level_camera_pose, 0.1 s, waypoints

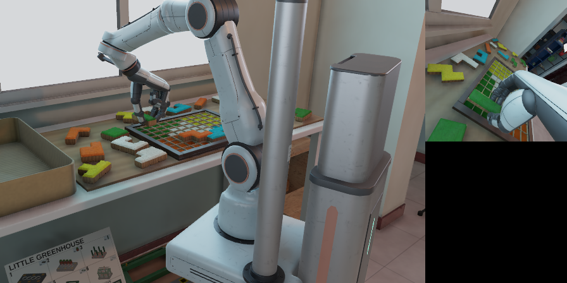R -200 485 1423, 0 100 0, 74 0 67, 28, tips 21 41 177, 34 90 178, 9 90 177, -14 60 80, -31 60 72. Base. Camera 570, 2 37 93, 100 -4 0
R450621606500600500574500567028t500500500i500500500m500500500r500500500l500500500 B500500500

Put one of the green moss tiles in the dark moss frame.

R450623606500600500574500568013t502521494i498490497m500492497l501500500 B501500500
